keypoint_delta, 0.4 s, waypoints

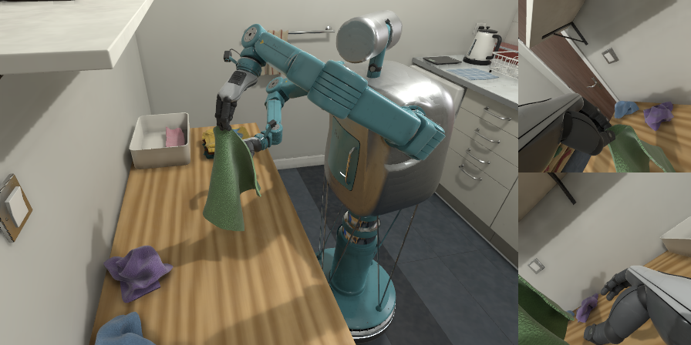R -75 590 934, -16 18 -97, -99 0 16, 58, tips 15 11 125, 21 83 125, 4 83 125. L -83 362 751, -15 99 -6, 38 11 92, 0, tips 19 -45 121, 21 -58 125, 5 -53 123. Base. Camera 772, 0 56 83, 100 0 0

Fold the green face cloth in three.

R523506489468492494464492518t500500500i500500500m500500500 L484497498525501497531503495t502471483i498526488m500508495 B500500500
